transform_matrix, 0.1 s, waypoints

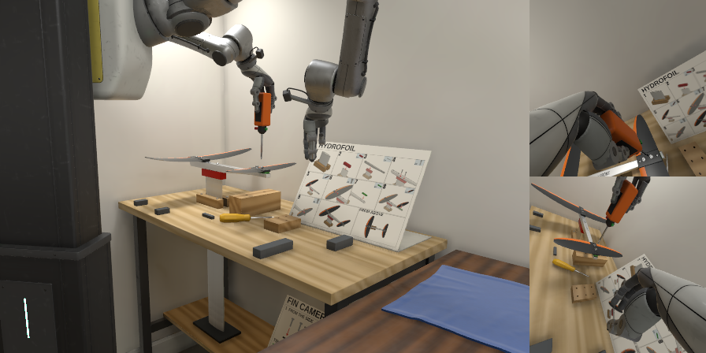R 318 -516 254, 0 0 -100, 100 9 0, 25, tips 15 30 135, 25 71 136, 7 72 135, -11 44 71. L 536 -347 379, 0 1 -100, -87 50 1, 36, tips 14 -25 134, 27 -76 136, 7 -77 136, -12 -71 132. Base. Camera -829 -554 391, 97 14 -17, 15 -99 0
right matrix: -0.090 0.996 0.003 0.318 0.996 0.090 0.001 -0.516 0.001 0.004 -1.000 0.254; gripper: 0.025; thumb: 0.015 0.030 0.135; index: 0.025 0.071 0.136; middle: 0.007 0.072 0.135; ring: -0.011 0.044 0.071
left matrix: -0.497 -0.867 -0.005 0.536 -0.867 0.497 0.009 -0.347 -0.005 0.008 -1.000 0.379; gripper: 0.036; thumb: 0.014 -0.025 0.134; index: 0.027 -0.076 0.136; middle: 0.007 -0.077 0.136; ring: -0.012 -0.071 0.132
base: 0.000 0.000 0.000

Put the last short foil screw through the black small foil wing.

right matrix: -0.089 0.996 0.004 0.319 0.996 0.089 0.006 -0.517 0.005 0.005 -1.000 0.254; gripper: 0.058; thumb: 0.012 0.013 0.134; index: 0.025 0.089 0.136; middle: 0.007 0.089 0.135; ring: -0.011 0.044 0.072
left matrix: -0.498 -0.867 0.006 0.536 -0.867 0.498 0.005 -0.351 -0.007 -0.003 -1.000 0.355; gripper: 0.021; thumb: 0.020 -0.062 0.121; index: 0.023 -0.056 0.130; middle: 0.006 -0.061 0.130; ring: -0.012 -0.068 0.131
